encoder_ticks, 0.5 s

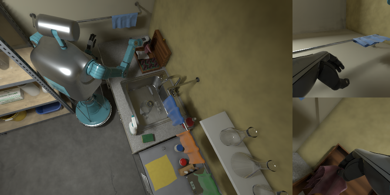R joints 41 12 -9 84 -21 -60 38, 677 -344 185, 49 -22 -84, 74 -42 54, 0, tips 15 45 122, 20 58 126, 3 54 124. L joints 0 12 -48 109 65 62 -82, 427 101 191, 97 21 -11, -11 -2 -99, 33, tips 15 -23 124, 21 -71 125, 4 -71 125. Torso joints 410. Base. Camera -368 -679 1278, 42 6 -91, 45 -88 15
2509,2187,1947,3004,1805,1362,2483,0,15,45,122,20,58,126,3,54,124,2044,2189,1500,3291,2782,2756,1116,33,15,-23,124,21,-71,125,4,-71,125,410,0,0,2048

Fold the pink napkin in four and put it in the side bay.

2558,2188,1920,3049,1902,1134,2460,0,18,65,112,20,38,117,5,47,121,2044,2190,1500,3292,2783,2756,1116,33,15,-24,124,21,-71,125,4,-71,125,410,0,0,2048
